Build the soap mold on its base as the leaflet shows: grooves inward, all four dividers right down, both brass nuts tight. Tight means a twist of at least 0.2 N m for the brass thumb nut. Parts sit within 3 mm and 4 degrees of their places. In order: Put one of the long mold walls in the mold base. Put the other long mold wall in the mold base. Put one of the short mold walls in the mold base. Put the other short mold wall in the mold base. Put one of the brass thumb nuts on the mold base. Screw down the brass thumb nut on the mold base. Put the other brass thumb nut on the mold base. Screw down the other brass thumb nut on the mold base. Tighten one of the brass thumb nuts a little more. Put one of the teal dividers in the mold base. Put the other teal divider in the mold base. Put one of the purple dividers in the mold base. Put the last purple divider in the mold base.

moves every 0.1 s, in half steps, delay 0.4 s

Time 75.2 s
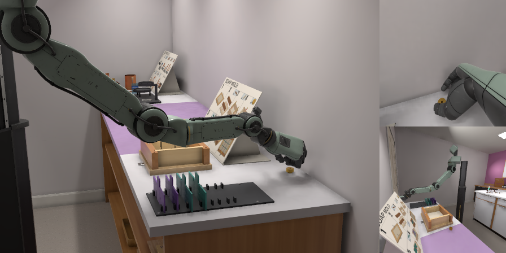C513 R586622651518574565596500473022t520527648i520585650m508552590r486548580e470571581

R500524500
R500522500
R500518500t500501500i500499500
R498512500t500504500i500496500
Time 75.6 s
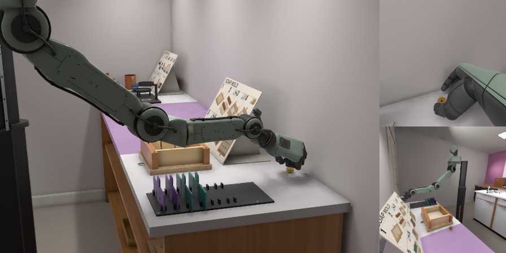C513 R586624651518574565596500473022t520527648i520585650m508552590r486548580e470570581

R498506498
Rt500504500i500496500
R500500500t499503500i500496500
Rt499503500i500496500
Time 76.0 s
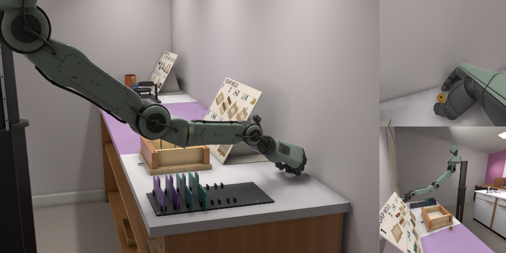C513 R586629652518574565596500473022t520527648i520585650m508552590r486548580e472569582

R500500500t500503500i501495500
Rt500503500i500495500
Rt500503500i500498500
Ri500497499m500500499r500500499
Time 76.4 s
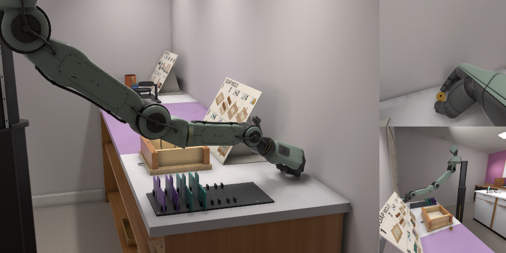C513 R586630651518574565596499473015t520532648i520581650m508552590r486548580e472569582

Rt501506498i501494498m500500497r500500497
R498498500t501509497i502490497m500499496r500500496
R490484499500498500500i501491498m500500496r500500496
R478468496500496500500t500505499i500495499m500500496r500500496
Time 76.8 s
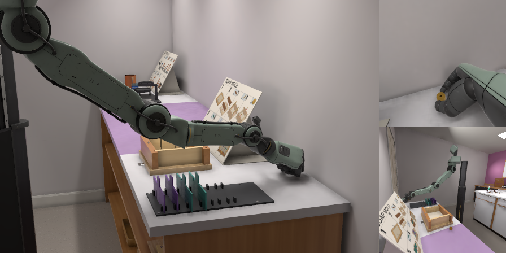C513 R586630652518574565596499473012t519534649i520577650m508552590r486548580e472569582

R461462495500488500500m500500496r500500497
R446460500500476498500t500506499i501494498m500500496r500501497
R438458505500468498500t500508498i501493498m500500496r500501497
R429456514500460498500t501509498i501492498m500500496r500501497
